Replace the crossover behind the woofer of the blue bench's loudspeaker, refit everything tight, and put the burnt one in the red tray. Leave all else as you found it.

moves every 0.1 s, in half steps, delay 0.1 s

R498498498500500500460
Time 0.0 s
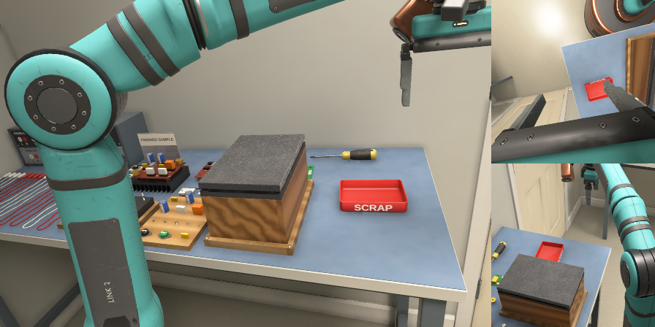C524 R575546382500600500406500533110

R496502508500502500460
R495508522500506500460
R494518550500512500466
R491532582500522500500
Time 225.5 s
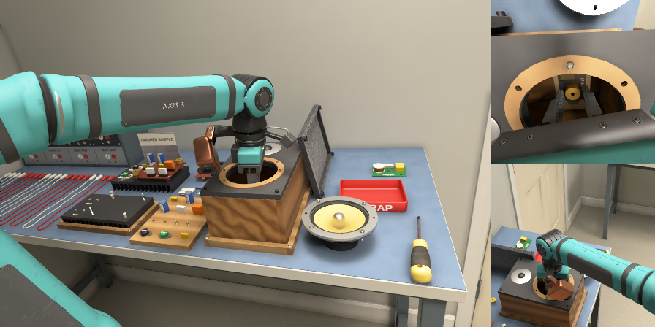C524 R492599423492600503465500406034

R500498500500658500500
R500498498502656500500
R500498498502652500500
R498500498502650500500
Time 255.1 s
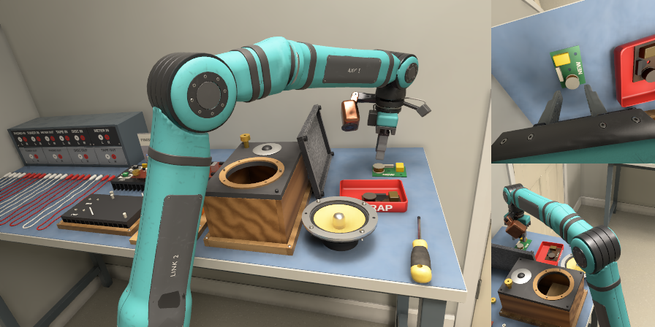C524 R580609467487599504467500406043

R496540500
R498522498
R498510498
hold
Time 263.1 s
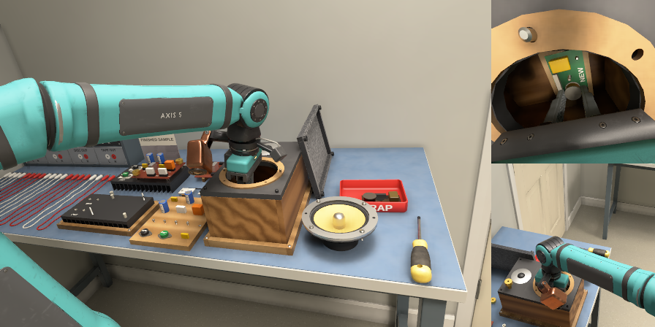C524 R486604426487599504467500406030

hold
hold
hold
R500482498
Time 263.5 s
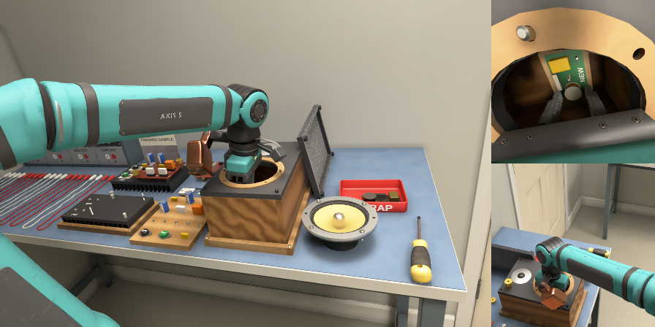C524 R485604426487599504467500406043

R500464498
R500434498
R500412500
R500394500
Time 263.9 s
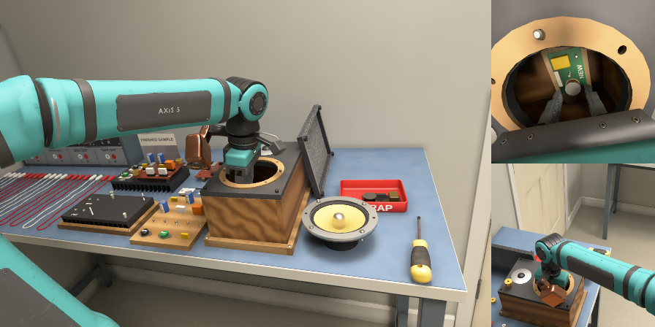C524 R485597426487599504467500406043

R500386508500498500500
R501390532500486498500
R504402560500472496500
R505418592502450494500
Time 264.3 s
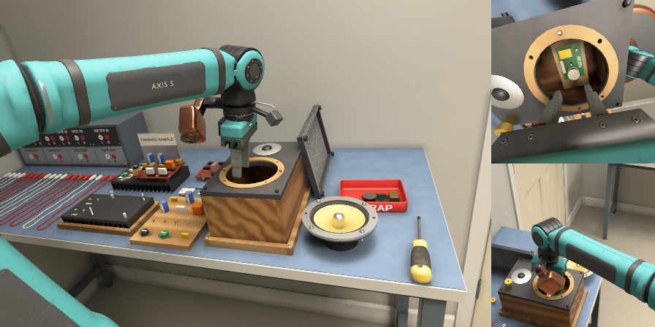C524 R486582428487599504469500405043

R508434612502436494500
R508450616502428494500
R508466614500430496500
R508480608500436496500
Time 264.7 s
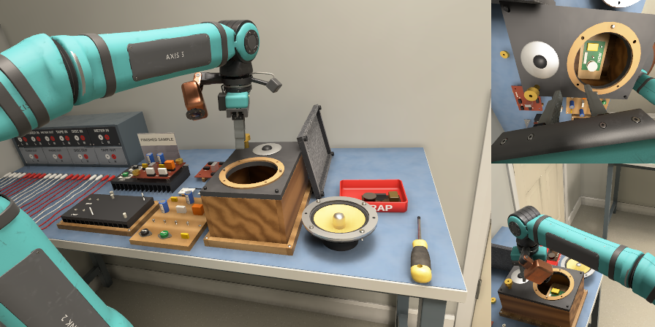C524 R487573443489599501500501400043

R505488602500444496500
R505494588500456498500
R502496572500468498500
R502498546
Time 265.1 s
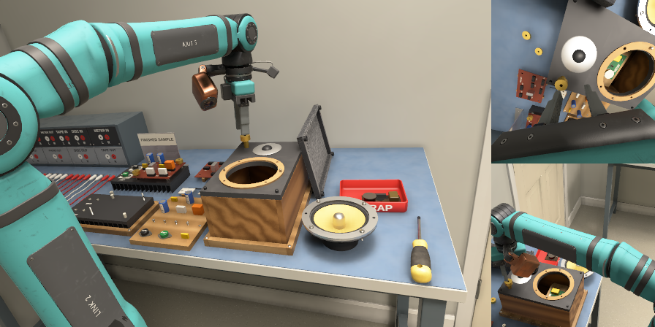C524 R489571458491600497528500404043

hold
R500498508502496500500
hold
hold
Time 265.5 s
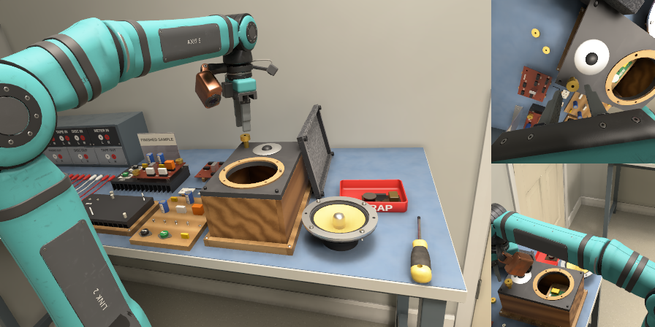C524 R489571463492600497534500406043

hold
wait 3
R498508498
R498520498
R498528498
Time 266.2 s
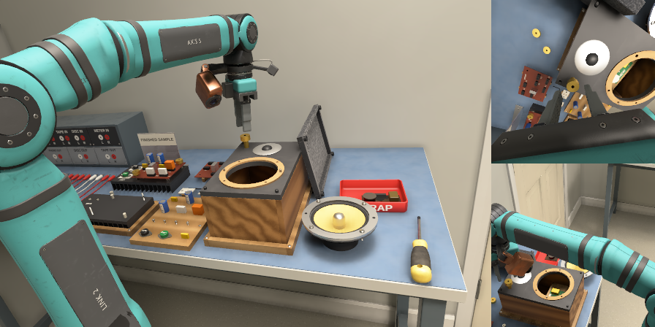C524 R489571463492600497534500406043

R500532498
R500530498
R500524498
R500516500
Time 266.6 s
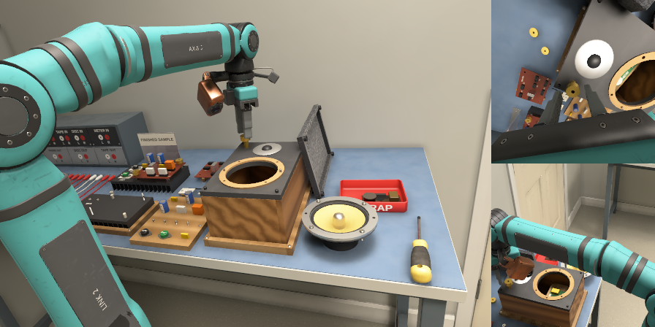C524 R489576463492600497534500406043

hold
hold
R498500498
R498498498500500500460
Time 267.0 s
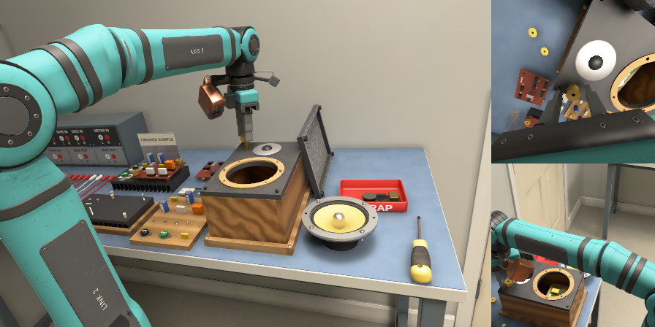C524 R489578463492600497534500406043

R498498498500500500460
R498498498500500500460
hold
hold
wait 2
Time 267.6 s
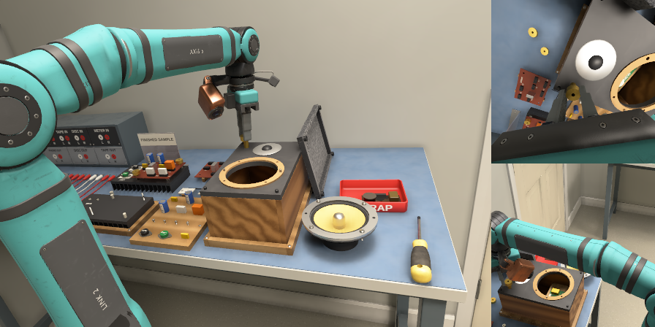C524 R489578463492600497534500406025

hold
R500482496
R500466490500498500500
R501448468500494500500
R504440438500492500500
R507442404500488500500
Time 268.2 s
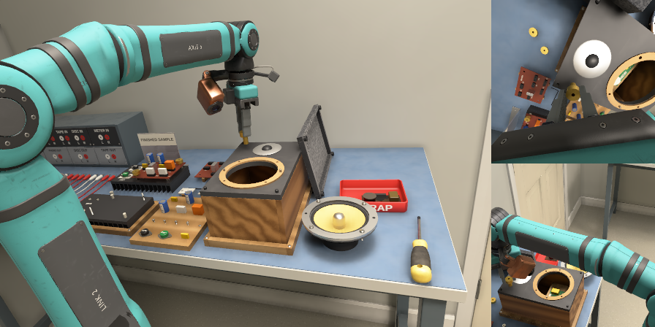C524 R489573460492600497536500407025

R510452374500486500500
R511476356500484500500
R511504350500482498500
R509536358498484498500
